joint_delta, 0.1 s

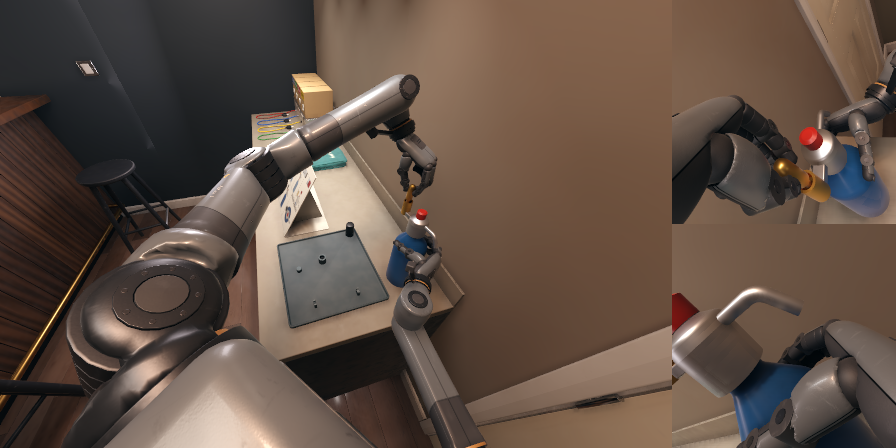R joints 15 2 -46 76 -71 -37 170, 610 112 177, 66 73 -20, 74 -67 1, 80, tips 28 -7 124, 27 85 125, 6 94 125, -17 93 121. L joints 67 51 -40 74 108 -88 -52, 637 172 340, -2 -2 -100, -3 100 -2, 7, tips 16 -35 124, 25 -62 125, 6 -55 125, -14 -43 56. Torso joints 793. Base. Head 36 44. Camera 112 46 691, 58 42 -70, 58 -81 0

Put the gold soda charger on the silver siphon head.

R503499500478500503511485t492541501i498473496m500485499r501493501 L504494498485499497493493t504485495i499513496m500503499r500500500 T499 E500500
